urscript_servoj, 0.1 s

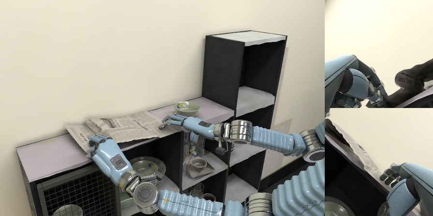R joints 29 13 -36 101 -27 -58 51, 613 7 566, 42 3 -91, 90 7 43, 108, tips 17 10 120, 25 171 117, 7 172 117, -11 171 113, -28 167 91. L joints 33 8 29 64 -64 27 69, 732 291 624, 84 -15 -52, -53 -5 -84, 0, tips 15 -81 125, 22 -92 127, 6 -89 127, -9 -65 58, -22 -63 51. Torso joints 427. Camera 122 753 1091, 56 -73 -40, -79 -61 1
servoj([0.4983, 0.2217, -0.6321, 1.7574, -0.4651, -1.0080, 0.8937]) # right
rq_move(0) # right
set_thumb([0.017, 0.010, 0.120]) # right
set_index([0.025, 0.171, 0.117]) # right
set_middle([0.007, 0.172, 0.117]) # right
set_ring([-0.011, 0.171, 0.113]) # right
set_little([-0.028, 0.167, 0.091]) # right
servoj([0.5675, 0.1327, 0.5133, 1.1173, -1.1152, 0.4794, 1.2122]) # left
rq_move(255) # left
set_thumb([0.015, -0.081, 0.125]) # left
set_index([0.022, -0.092, 0.127]) # left
set_middle([0.006, -0.089, 0.127]) # left
set_ring([-0.009, -0.065, 0.058]) # left
set_little([-0.022, -0.063, 0.051]) # left
set_torso([0.427])

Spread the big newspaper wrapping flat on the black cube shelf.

servoj([0.5005, 0.2218, -0.6317, 1.7552, -0.4550, -1.0135, 0.8892]) # right
set_thumb([0.017, 0.009, 0.118]) # right
set_index([0.025, 0.168, 0.119]) # right
set_middle([0.007, 0.169, 0.118]) # right
servoj([0.6109, 0.1469, 0.5754, 1.0346, -1.0738, 0.5165, 1.1436]) # left
set_thumb([0.018, -0.104, 0.115]) # left
set_index([0.021, -0.078, 0.123]) # left
set_middle([0.005, -0.078, 0.122]) # left
set_ring([-0.010, -0.064, 0.058]) # left
set_little([-0.021, -0.062, 0.051]) # left
